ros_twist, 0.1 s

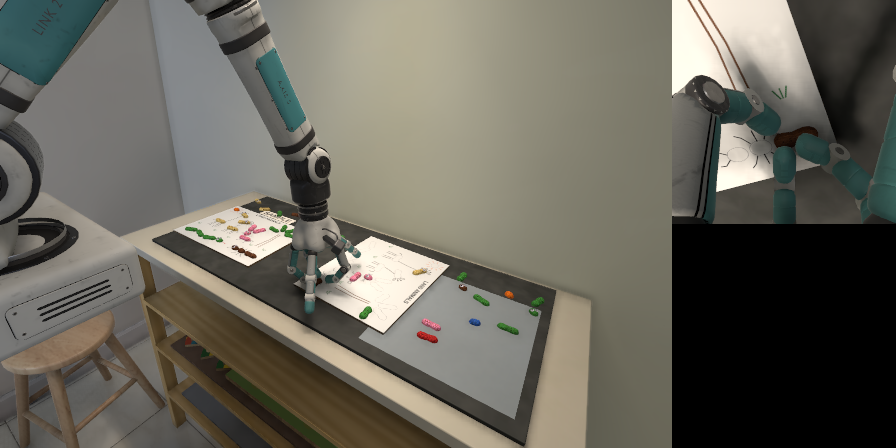R 482 -171 28, 2 -13 -99, -17 98 -14, 20, tips 0 -18 133, 113 -37 129, 10 14 132, -10 15 133, -112 -37 129. Base. Camera -5 -543 453, 74 52 -43, 58 -81 3

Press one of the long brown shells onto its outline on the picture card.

twist: {linear: {x: 0.005, y: 0.001, z: -0.020}, angular: {x: 0.00, y: 0.00, z: 0.00}}
gripper: {position: 0.019}
thumb: {thumb_x: 0.000, thumb_y: 0.000, thumb_z: 0.000}
index: {index_x: 0.000, index_y: 0.000, index_z: 0.000}
middle: {middle_x: 0.000, middle_y: 0.000, middle_z: 0.000}
ring: {ring_x: 0.000, ring_y: 0.000, ring_z: 0.000}
little: {little_x: 0.000, little_y: 0.000, little_z: 0.000}
cmd_vel: {linear: {x: 0.000, y: 0.000}, angular: {z: 0.00}}
